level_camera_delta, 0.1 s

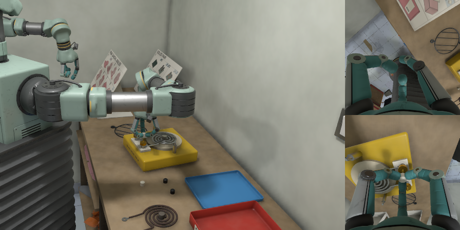R -65 634 1223, 0 100 0, -96 0 27, 11, tips 0 -13 131, 12 7 132, -12 7 132. L -435 518 1554, 13 97 22, 95 -18 23, 10, tips 0 -1 147, 16 -9 108, -17 -9 108. Base. Camera 756, 3 40 92, 100 -8 0

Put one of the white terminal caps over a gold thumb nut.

R499511504500500500489t500517487i477487479m523487479 L500500500t500500500i500500500m500500500 B500500500
